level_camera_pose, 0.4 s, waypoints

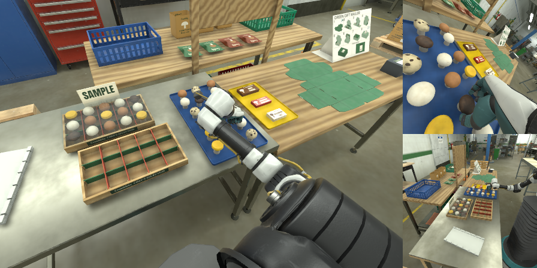R 113 575 584, 0 100 0, 58 0 81, 32, tips 15 14 124, 15 78 125, 6 44 75, -10 40 66, -21 39 60. Base. Head -43 46. Camera 1471, 1 73 68, 100 -1 0
R528644396500600500558500581032t500500500i500500500m500500500r500500500l500500500 B500500500 E500500

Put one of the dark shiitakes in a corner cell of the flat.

R528644396500600500559500581024t500505500i500493500r499500499l500500499 E501500
